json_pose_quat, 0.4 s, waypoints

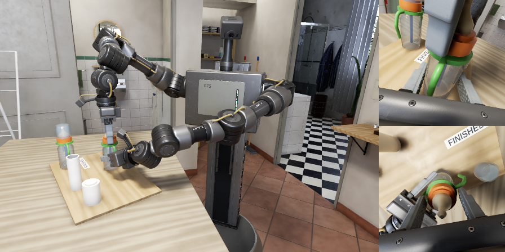R 536 -309 133, 0 0 -100, -71 -71 0, 60. L 536 -307 60, -25 -92 -29, -96 26 1, 53. Base. Camera 1174 254 428, -89 -35 -29, -37 93 2
{"right": {"position": [0.536, -0.309, 0.133], "rotation": [0.001, -0.924, 0.382, 0.000], "gripper": 0.060}, "left": {"position": [0.536, -0.307, 0.060], "rotation": [0.474, 0.489, -0.638, 0.359], "gripper": 0.053}, "base": [0.000, 0.000, 0.000]}

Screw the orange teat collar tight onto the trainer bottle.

{"right": {"position": [0.535, -0.309, 0.133], "rotation": [0.000, -0.998, -0.065, 0.000]}, "left": {"position": [0.536, -0.308, 0.061], "rotation": [0.474, 0.490, -0.637, 0.359], "gripper": 0.045}}
